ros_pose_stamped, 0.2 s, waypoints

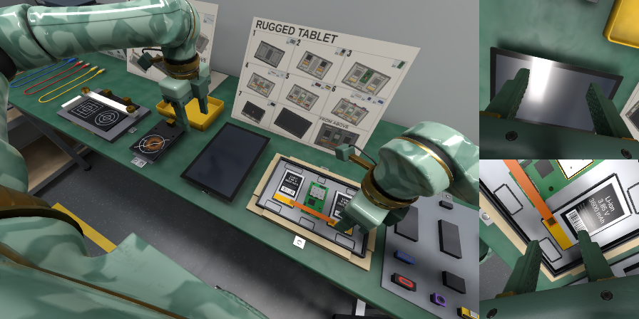R 415 -91 862, 0 1 -100, 95 -32 0, 42. L 455 321 934, 0 0 -100, 100 1 0, 66. Base. Camera 175 36 1263, 53 29 -80, 49 -87 0
right_pose: {position: {x: 0.4147, y: -0.0911, z: 0.8620}, orientation: {x: -0.814, y: -0.581, z: -0.002, w: 0.002}}
right_gripper: {position: 0.0421}
left_pose: {position: {x: 0.4547, y: 0.3207, z: 0.9339}, orientation: {x: 0.704, y: 0.710, z: -0.002, w: 0.001}}
left_gripper: {position: 0.0658}
base: {forward: 0.0000, left: 0.0000, turn_left: 0.000}

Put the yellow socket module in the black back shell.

right_pose: {position: {x: 0.4003, y: -0.1519, z: 0.8621}, orientation: {x: -0.893, y: -0.449, z: -0.002, w: 0.001}}
left_pose: {position: {x: 0.4545, y: 0.3204, z: 0.9340}, orientation: {x: 0.704, y: 0.710, z: -0.001, w: 0.000}}
